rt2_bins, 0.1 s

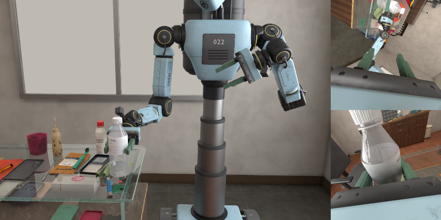R 544 -379 94, 98 -9 -20, -9 -100 -1, 64. L 400 -17 318, -8 -88 -47, 13 -47 87, 58. Camera 1553 -185 493, -97 -3 -25, -3 100 0

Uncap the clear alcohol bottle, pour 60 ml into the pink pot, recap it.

0 128 127 135 128 128 128 121 128 128 128 128 128 128 121
